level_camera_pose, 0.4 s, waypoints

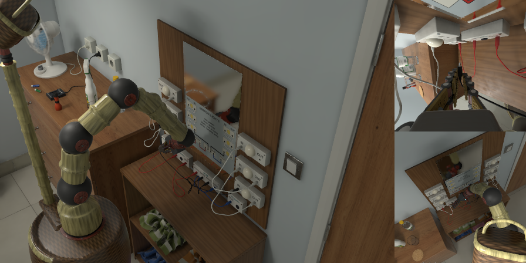R -165 1316 1599, -40 70 59, 44 71 -55, 11. Base. Camera 1513, 0 60 80, 100 0 0
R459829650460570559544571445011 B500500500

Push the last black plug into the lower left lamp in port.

R459828659460570559543571445000
